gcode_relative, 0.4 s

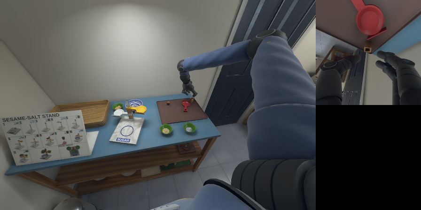R 826 -663 108, 14 -51 -85, 95 31 -3, 44, tips 0 -34 176, 15 33 178, -15 33 178. Base. Head -22 40. Camera 136 -40 703, 71 -28 -65, -37 -93 0

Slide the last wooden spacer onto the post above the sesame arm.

G91 G1 X1.8 Y-14.2 Z-19.7 A-0.5 B-1.8 C-1.8 S43.7
